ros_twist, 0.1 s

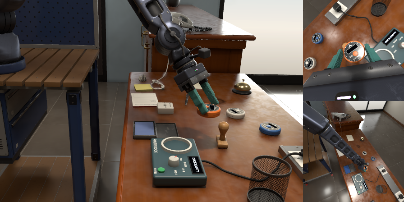R 609 702 872, 36 52 -78, 82 -57 -1, 67. Camera 1463 494 1209, -93 4 -36, 4 100 3

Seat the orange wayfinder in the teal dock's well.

twist: {linear: {x: 0.099, y: -0.148, z: -0.064}, angular: {x: -0.02, y: -0.02, z: -0.11}}
gripper: {position: 0.058}
